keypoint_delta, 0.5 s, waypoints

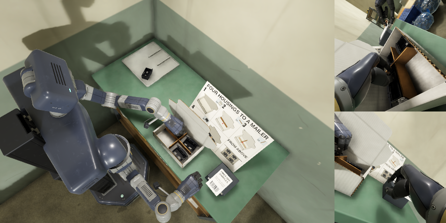R 160 994 157, 51 73 45, 55 -68 48, 5, tips 15 32 124, 16 62 126, 7 43 74, -10 40 66, -22 39 59. L 90 1039 401, 41 91 6, -61 22 76, 0, tips 15 -35 124, 16 -55 126, 6 -45 63, -10 -43 56, -22 -42 51. Base. Camera 1906, 2 89 46, 100 -2 0

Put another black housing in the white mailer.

R500500500503497502498503498t500500500i500501500m500500499r500500500l500500499 L500512498t503484494i502515494m500500500r500500500l500500500 B500500500
